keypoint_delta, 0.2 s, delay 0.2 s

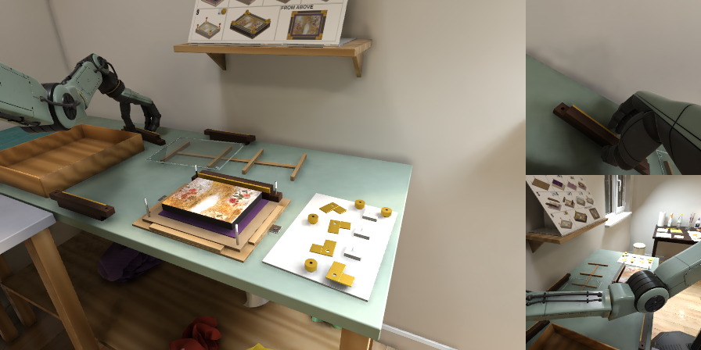R -458 373 1115, 0 100 0, 62 0 79, 36, tips 19 29 149, 27 84 150, 5 84 150, -16 84 145. Base. Camera 411, -2 46 89, 100 3 0

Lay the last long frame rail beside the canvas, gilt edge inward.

R500502500503500505496500496t500504500i500497500m500497500r500496500
